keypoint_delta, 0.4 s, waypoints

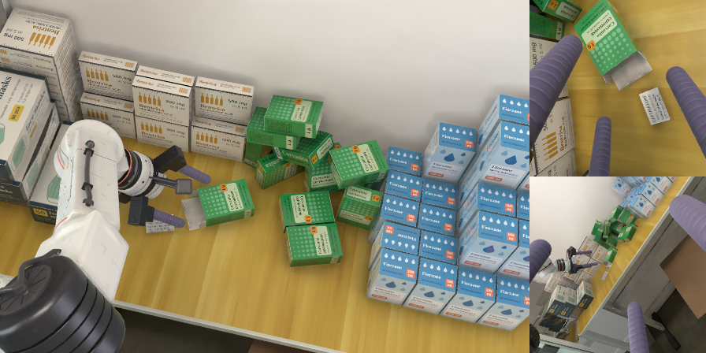R 1 956 -79, 51 7 86, 85 10 -51, 116. L -46 1118 631, 54 81 22, -6 29 -95, 85. Camera 1234, 8 85 52, 100 -9 0

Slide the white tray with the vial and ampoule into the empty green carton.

R500500500500500501500499501 L503483495490513471490498531
